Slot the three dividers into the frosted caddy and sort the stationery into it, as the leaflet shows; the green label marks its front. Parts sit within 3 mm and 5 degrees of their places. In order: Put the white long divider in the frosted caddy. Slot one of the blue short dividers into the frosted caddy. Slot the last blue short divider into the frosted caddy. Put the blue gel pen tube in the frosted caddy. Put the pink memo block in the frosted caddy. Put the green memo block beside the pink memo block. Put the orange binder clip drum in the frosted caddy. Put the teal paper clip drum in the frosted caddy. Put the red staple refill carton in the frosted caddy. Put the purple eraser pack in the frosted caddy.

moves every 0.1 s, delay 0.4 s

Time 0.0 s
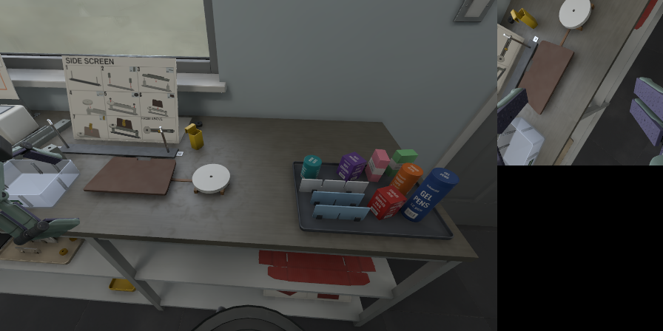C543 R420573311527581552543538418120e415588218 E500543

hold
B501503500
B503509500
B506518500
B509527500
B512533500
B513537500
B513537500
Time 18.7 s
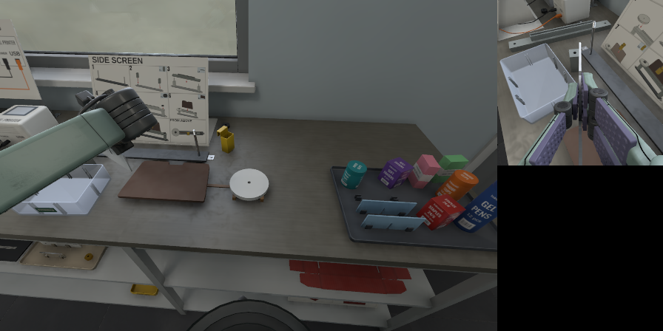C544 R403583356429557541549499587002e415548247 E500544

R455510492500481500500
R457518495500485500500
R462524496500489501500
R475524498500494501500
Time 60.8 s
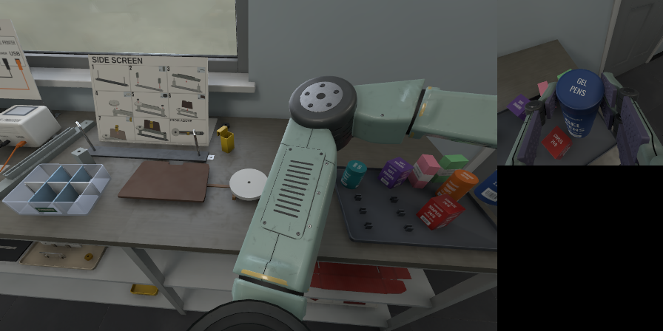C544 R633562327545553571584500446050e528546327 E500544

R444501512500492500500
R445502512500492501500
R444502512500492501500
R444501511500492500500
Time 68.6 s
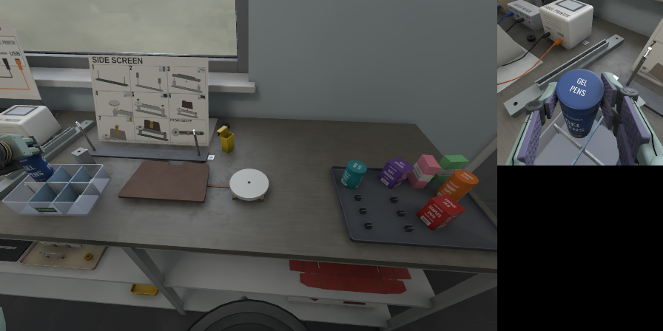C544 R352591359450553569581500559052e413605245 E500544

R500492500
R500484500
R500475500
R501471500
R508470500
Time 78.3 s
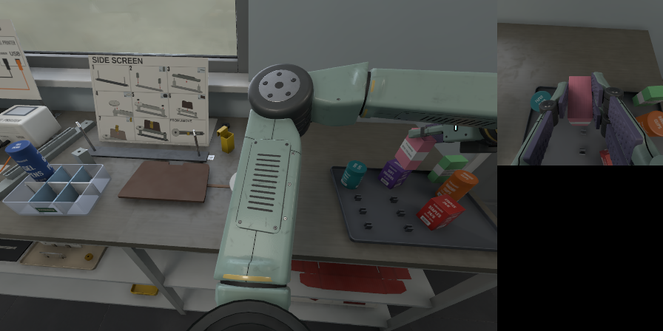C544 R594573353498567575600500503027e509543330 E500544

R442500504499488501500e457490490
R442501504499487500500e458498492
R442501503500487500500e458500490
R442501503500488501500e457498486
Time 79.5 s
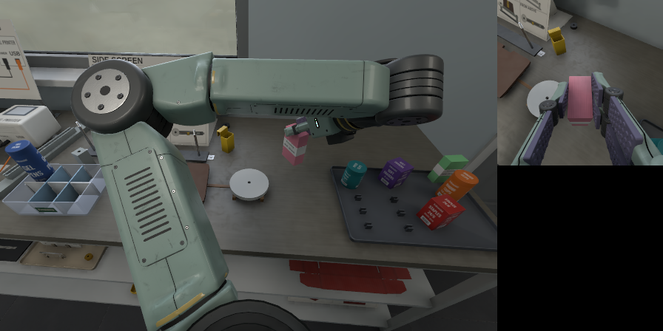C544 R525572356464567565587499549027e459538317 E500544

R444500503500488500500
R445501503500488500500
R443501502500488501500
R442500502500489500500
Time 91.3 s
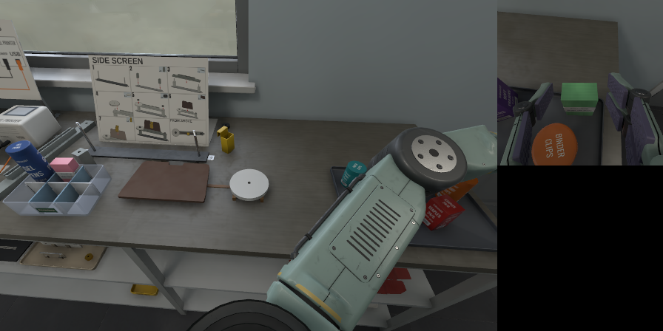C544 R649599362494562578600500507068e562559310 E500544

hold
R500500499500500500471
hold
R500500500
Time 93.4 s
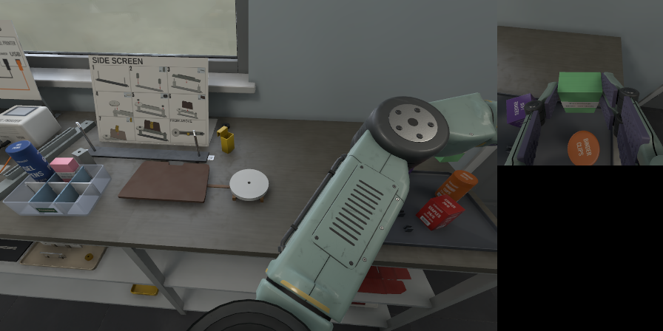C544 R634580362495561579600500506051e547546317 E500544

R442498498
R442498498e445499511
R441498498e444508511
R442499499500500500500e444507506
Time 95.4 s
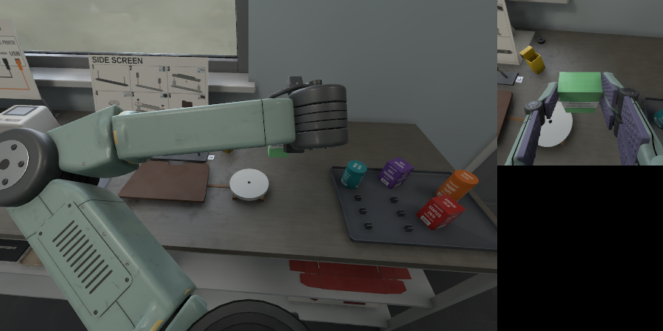C544 R516574357497562579600500503051e432552301 E500544

R442497498500500500500
R442497498
R443497498
R442497498500500501500
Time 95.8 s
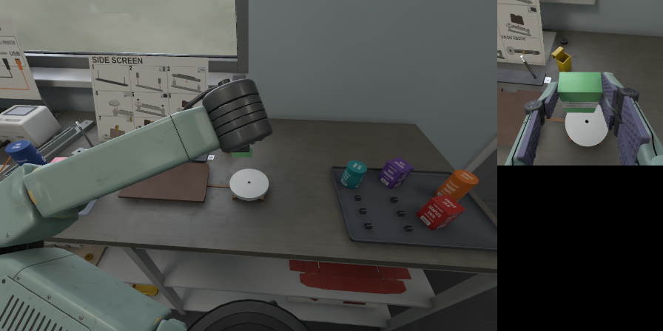C544 R489573356498562579600500503051e414570274 E500544

R442498498
R443498498
R444497498500500500500
R442497498
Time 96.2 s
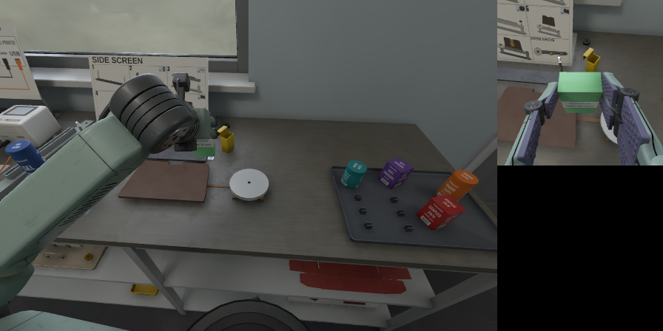C544 R465572355498562579600500502051e410583255 E500544

R443497498500501500500
R442498498
R442497498
R443497498
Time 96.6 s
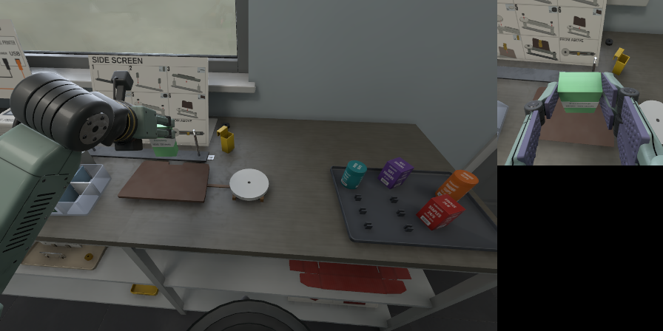C544 R444571354499562578600500501051e410589246 E500544

R444497498
R443498498
R443498498501500501500
R442499498
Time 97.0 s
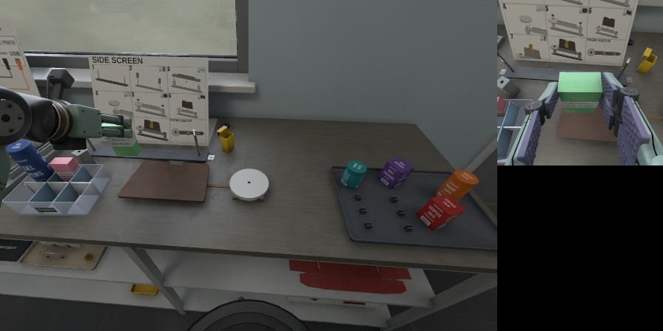C544 R417570353500562578600500500051e411594240 E500544

R442502498
R445507498500500500500
R449515498
R458521499
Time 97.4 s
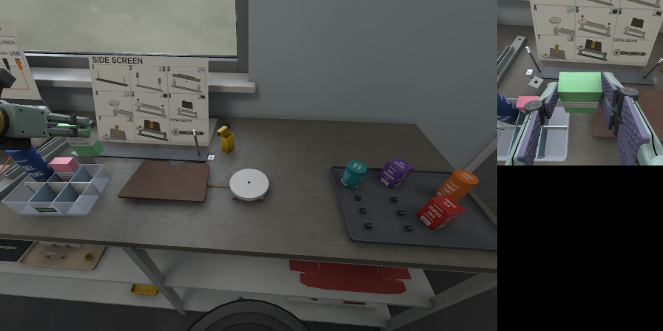C544 R395569352500562579600500500051e411593239 E500544

R472523499
R488519500
R497511500
hold
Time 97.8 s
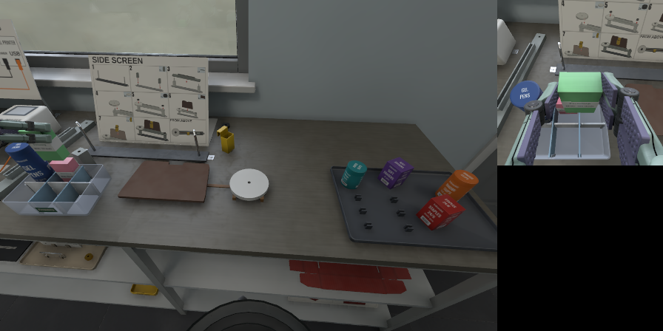C544 R371575351501562579600499499051e411592243 E500544

hold
hold
hold
R500504500
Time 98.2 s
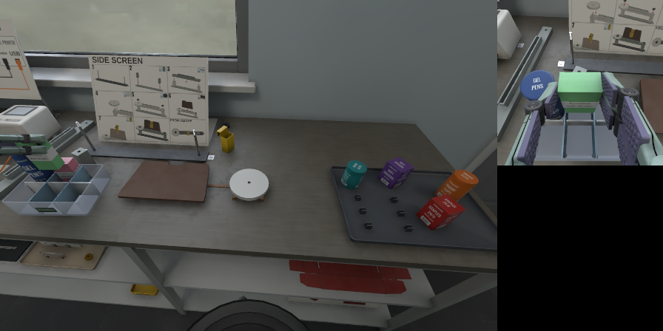C544 R367580351500562579600500500051e411594243 E500544

R500509500
R500517500
R500523500
R500527500
R500528500e505521500
R501527500e506521499
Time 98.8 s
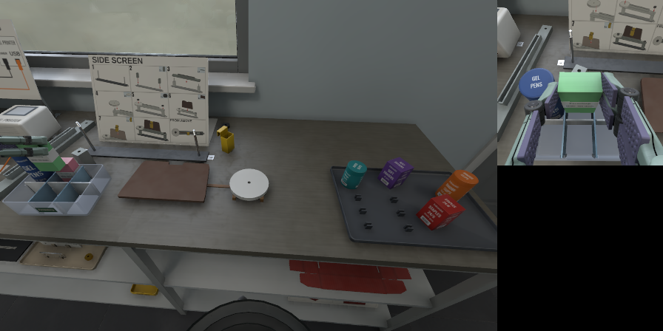C544 R367583351500562579600500500051e411597242 E500544

R500527500
R500524500
R500519499
R500514500
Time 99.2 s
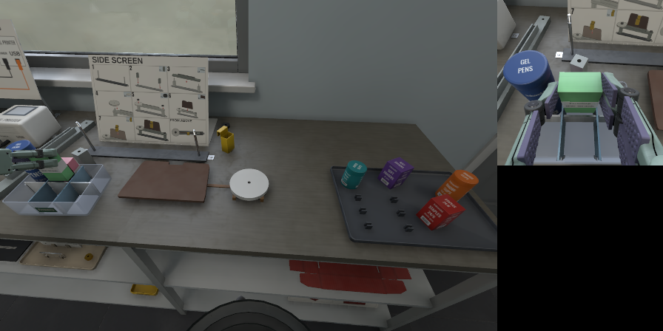C544 R367593351500562579600500499051e413603241 E500544

R500508500
hold
hold
hold
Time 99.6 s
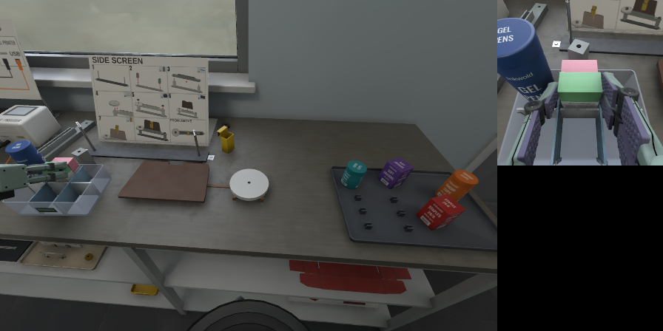C544 R367604351500562579600500500051e415610240 E500544

R500501500500500500510
R500501500500500500503
hold
R500499500
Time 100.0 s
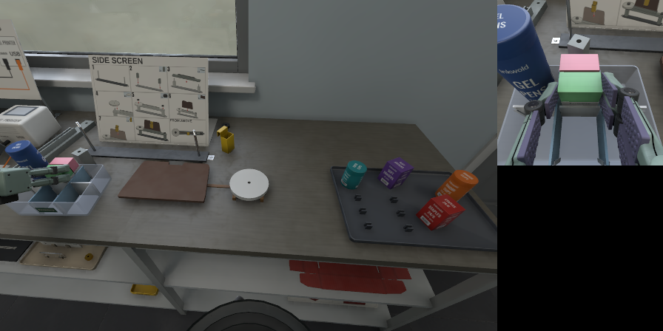C544 R367605351500561579600500500051e416611240 E500544

hold
hold
hold
hold
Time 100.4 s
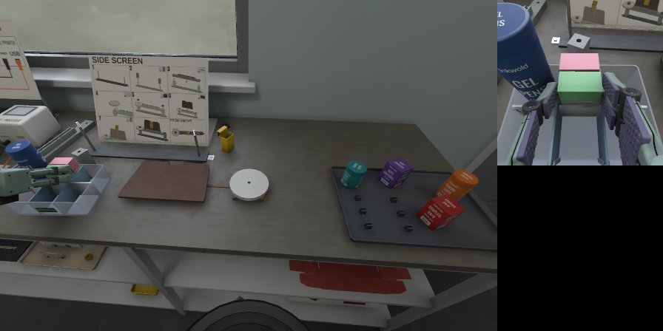C544 R367605351500561579600500500054e416611240 E500544

hold
R500493500
R500484500
R501475500
R504473500
R517474500
R532479500500501500514
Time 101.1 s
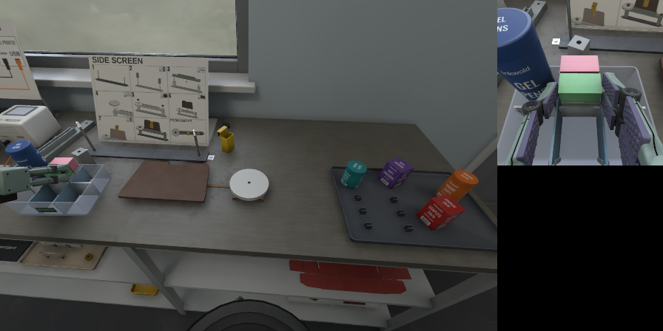C544 R367602351500561579600500500054e415609240 E500544

R545487502
R553494504499502500500
R556498506499503500500
R555500506
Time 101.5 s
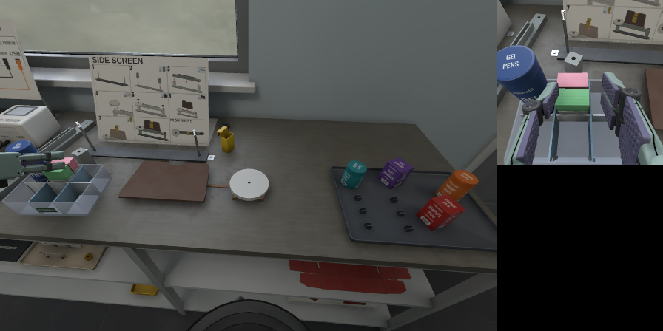C544 R372592351500561579600500500054e414605240 E500544

R557501507500503499500
R556501507500503499500
R556501507499504499500
R556501507499504500500
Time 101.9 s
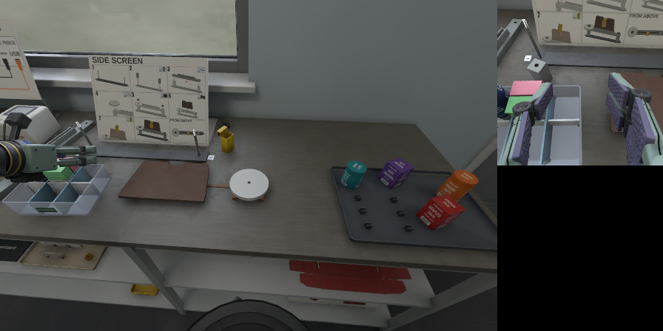C544 R397590353502562578600501497068e415608237 E500544

R556500506499503500500
R555500505499503500500
R557500505500503500500
R555501505500503499500
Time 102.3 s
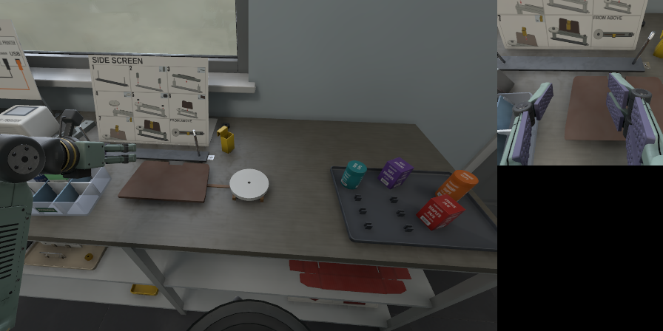C544 R418590356505563578600500493068e415610238 E500544

R556501505499504499500
R558501504e498494528
R556500503500503500500
R556500503500503500500
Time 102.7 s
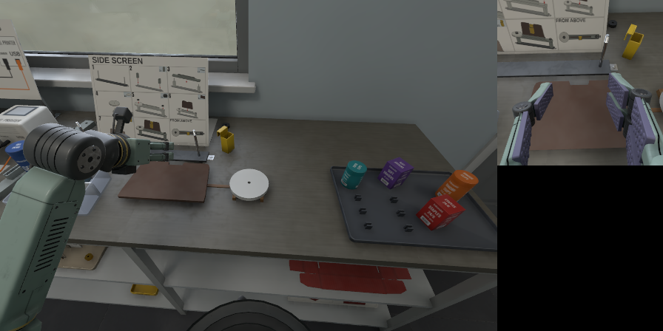C544 R445590358508563577599500489068e414608245 E500544

R557500502499503500500
R557501501499503500500
R555501501500503500500
R558501500500504500500
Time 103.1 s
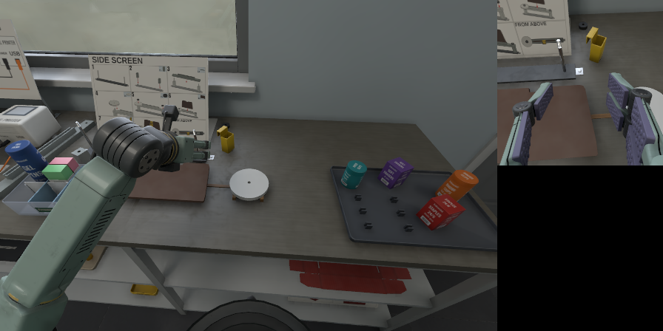C544 R466590360511563577599500486068e414606254 E500544

R557500499
R556500499499503500500
R557500498499503499500
R557501498500503499500
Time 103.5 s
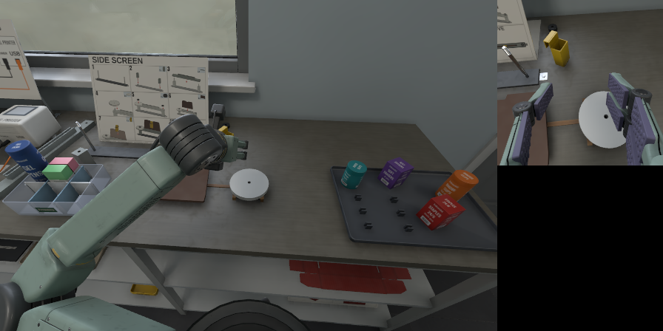C544 R493591360514564575598501481068e416596276 E500544

R557501497500503500500
R557500496500503500500
R557500495500503500500
R557500495499504500500
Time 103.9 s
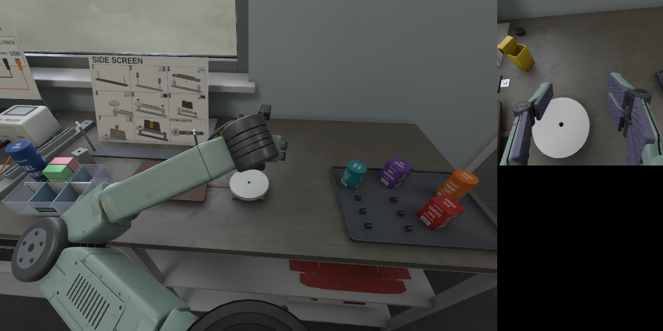C544 R516591360517565574597500478068e425587297 E500544

R556501494
R556501494500503500500
R557500493500503500500
R556500493500503500500
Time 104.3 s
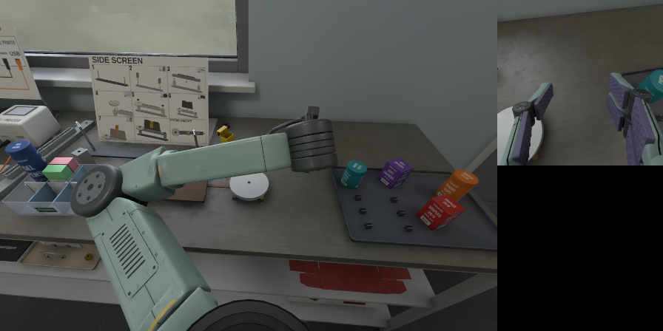C544 R540591358520565573596500473068e442578317 E500544

R555500492500503500500
R555500491500503500500
R557501491499503500500
R556501491499504499500
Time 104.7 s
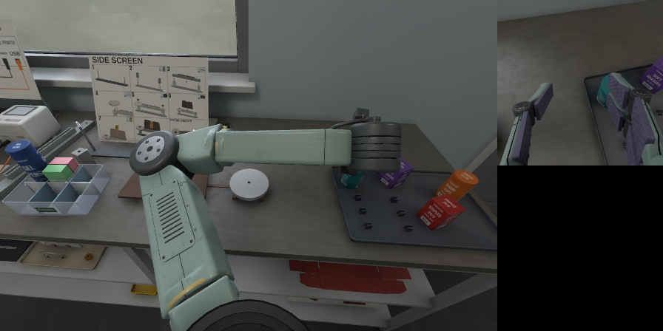C544 R564591355522566572595501470068e465571330 E500544

R555500491500504499500
R555500490500503500500
R555500490500503500500
R557501490500503499500
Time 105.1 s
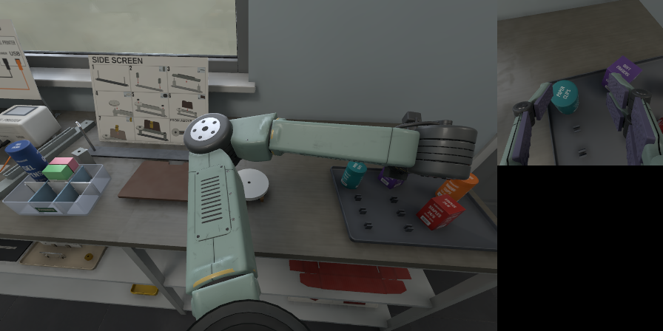C544 R588592352525567570594500466068e488567336 E500544

R556500490500503499500
R555500491500503500500
R552500493500503500500
R550501495
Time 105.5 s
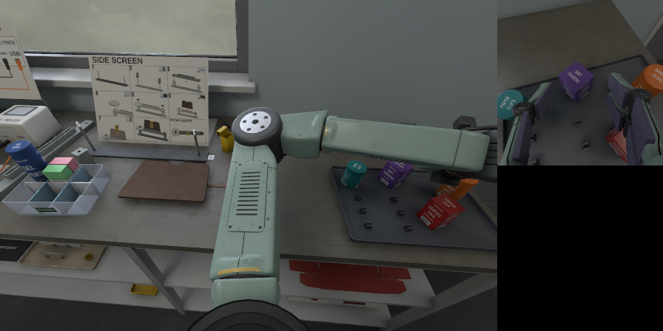C544 R608592348527567569593501463068e505565337 E500544

R538501497
R524500499500501499500
R511500500
R504500501
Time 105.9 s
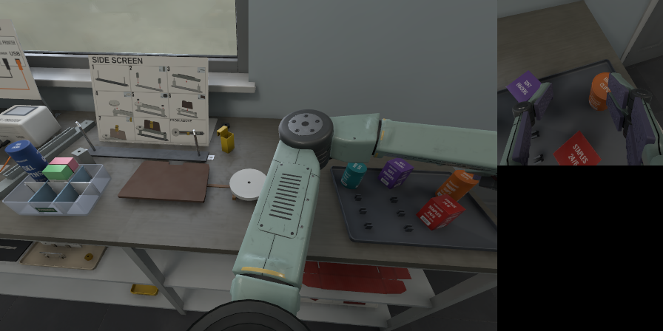C544 R634592345529567568592501460068e531564331 E500544

hold
hold
R502507504
R504514508
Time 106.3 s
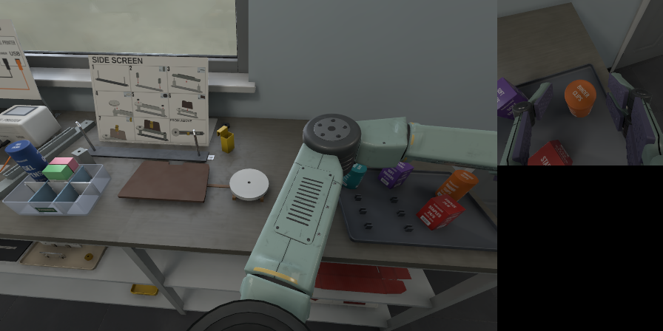C544 R640592344529567568592500460068e537564329 E500544

R503524508
R502528505
R501524502
R500516500
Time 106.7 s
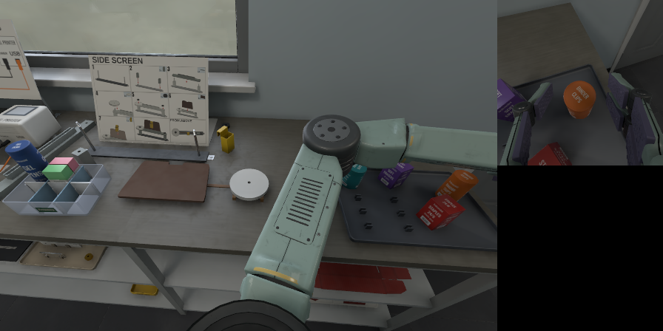C544 R641593345530567568591500460068e537564329 E500544

R500507500
R500502500
hold
R500500499500500500470
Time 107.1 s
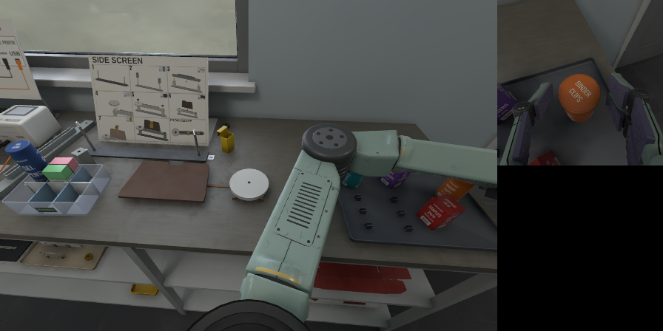C544 R642604347530567568591500460068e537570330 E500544

hold
R500500500
hold
hold
hold
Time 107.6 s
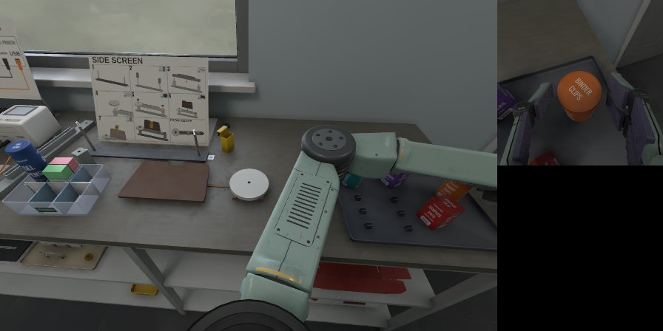C544 R642605347530567568591500460068e537570330 E500544

hold
hold
R500494500
R500485500
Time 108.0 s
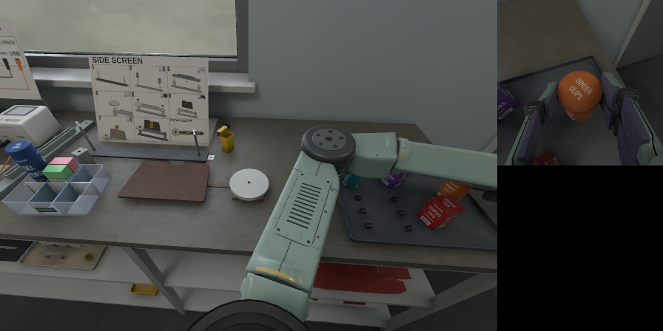C544 R642605347530567568591500459051e537570330 E500544

R500471500
R498460500
R489455500500499500500e495481499
R478457501500498500500
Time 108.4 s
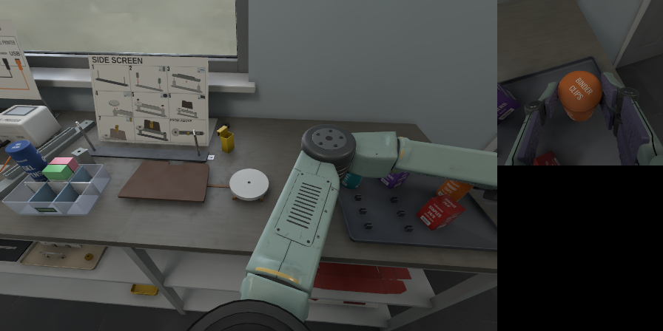C544 R642603347530567568591500459051e537570330 E500544

R463468503500495500500
R451478503500493500500
R444488504500491500500e460486509
R442493504500490500500e457480506
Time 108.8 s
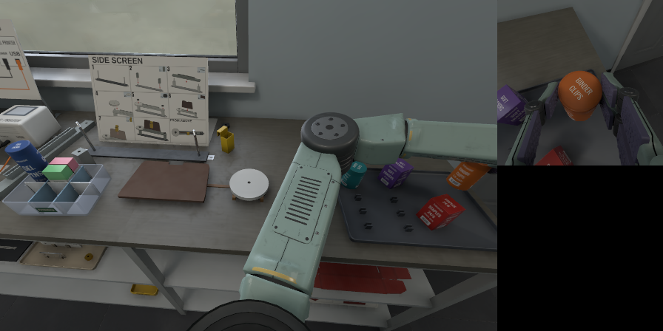C544 R638585347529567568592500460051e534562329 E500544

R442497503500490501500e457483504
R441498503500490501500e455479500
R442498504499490501500e456482498
R442498503499490501500
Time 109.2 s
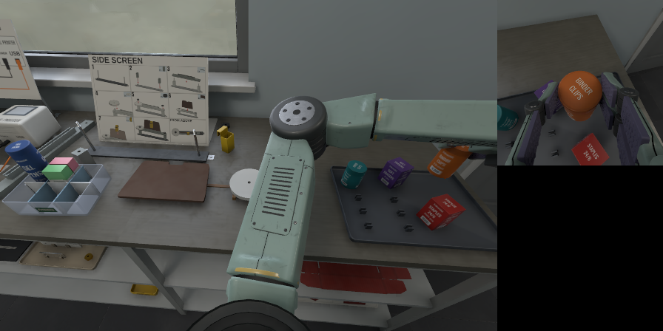C544 R616578348522567571596499471051e518555333 E500544

R442498503499490501500
R441498504500490500500e454490493
R442498504500489500500e451484488
R442498503500489501500e453489487
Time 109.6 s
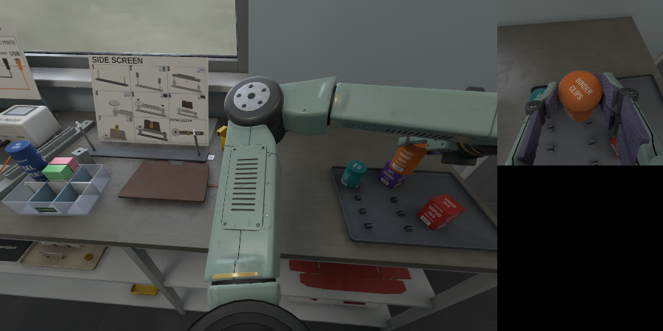C544 R595577349514567573598500482051e504549333 E500544

R442499502499490501500
R441498503499490501500e451494481
R441497503500490500500e450488474
R442497503500490500500e453494474
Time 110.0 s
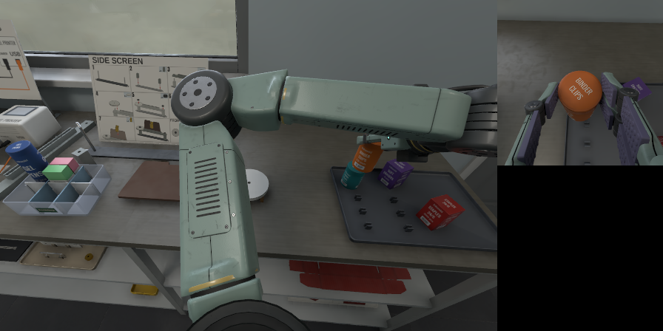C544 R570576350504567575600499496051e484546330 E500544

R442498503500490500500
R441498503499490501500
R441498503500490501500e456496462
R441497503500489500500e457496458
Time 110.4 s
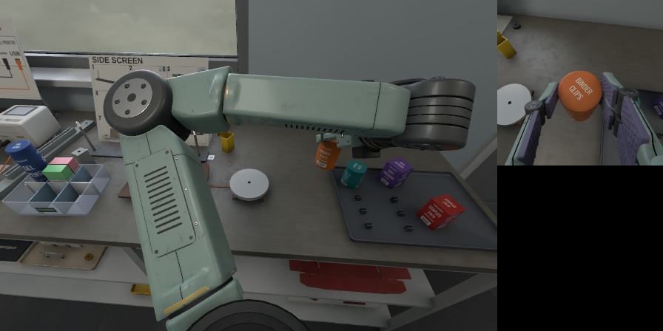C544 R543575352492567574599499511051e459543319 E500544

R442497503500490500500e461506462
R443498503499490500500e464510463
R442497503500490501500e466499453
R442497502500490501500e471499452
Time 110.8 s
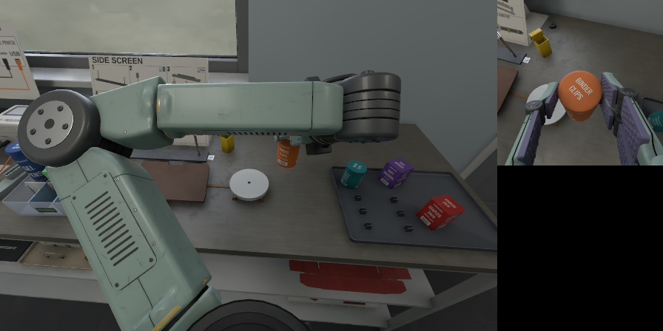C544 R521574353483567572597500523051e444544309 E500544

R442496502500490500500
R442497503500490500500
R443497503500491500500
R443497502500491501500e485505459
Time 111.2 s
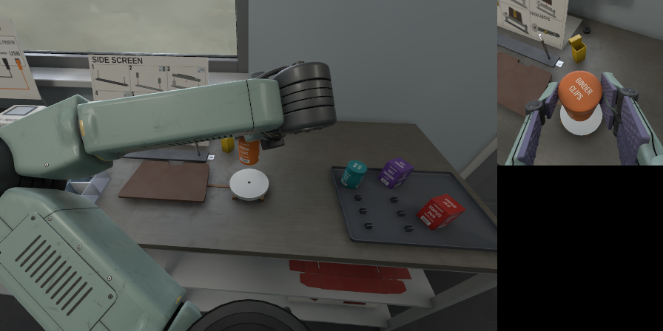C544 R494573354472567569592500538051e426545287 E500544

R443497502500490500500e489497456
R443497502501490500500e492499461
R443497502501491500500e493507469
R442497502500491501500e493511475
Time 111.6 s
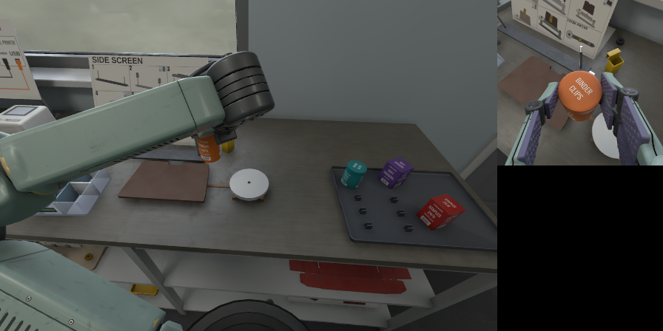C544 R473572355464568565587500548051e419550275 E500544

R443497502500490501500e495509479
R442497502500490500500
R444497502500491500500
R443497502501491501500
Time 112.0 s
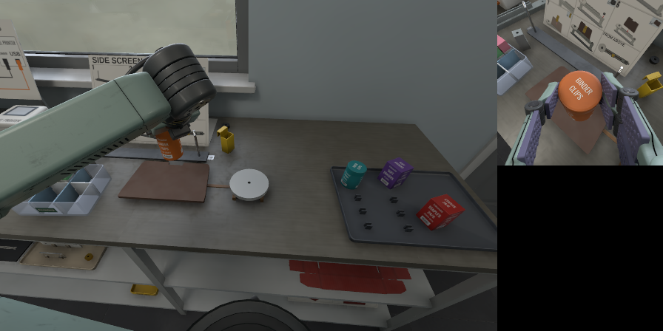C544 R449571356456567559580499560051e415552258 E500544

R443498502501490501500
R444499502500490500500
R444502503500491500500
R445507503500492501500
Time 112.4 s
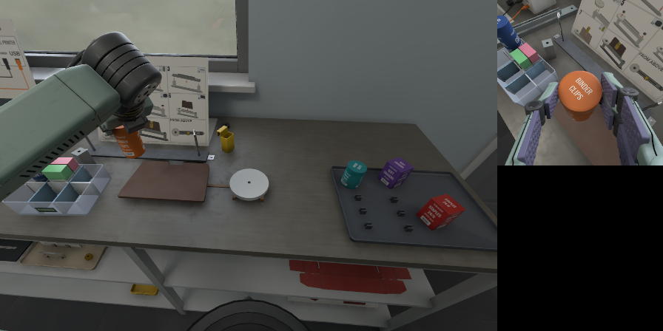C544 R421569356447567552570500572051e413556249 E500544

R449515502501493501500
R457521502501495501500
R473522502
R489519501
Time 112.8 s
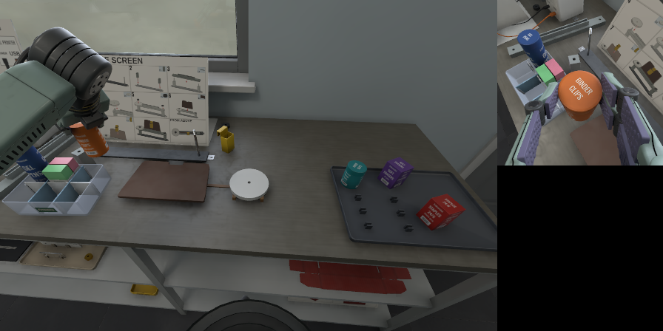C544 R398571357441568544560500580051e412558248 E500544

R498511501500500500500
hold
hold
hold
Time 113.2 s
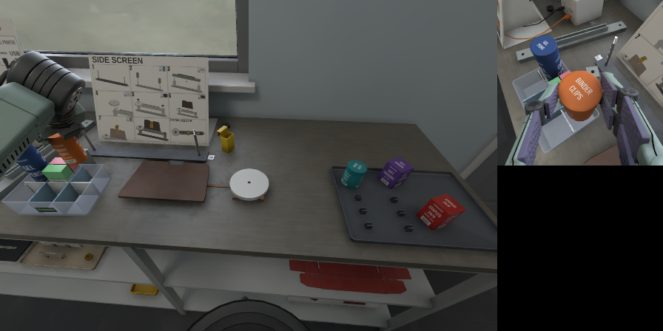C544 R385579358438567541556500583051e411563246 E500544

hold
R501504500
R500510500
R500518500
R500523500
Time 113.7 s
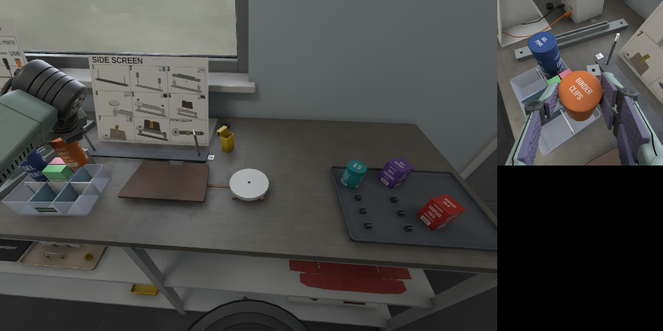C544 R385580358438567541556500583051e411564246 E500544

R500527500
R500528500
R500528500
R500526500
